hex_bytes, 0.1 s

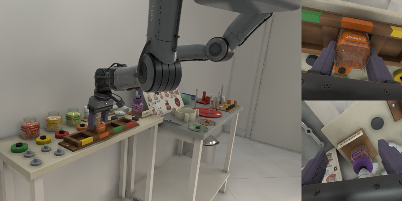R 10 258 1198, 0 100 0, -85 0 -53, 94. L -198 346 905, -17 98 12, -58 0 -82, 56. Base. Camera 1220, 2 24 97, 100 -7 0

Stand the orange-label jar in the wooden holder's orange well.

800800800800800800000802800806800800800479800800800
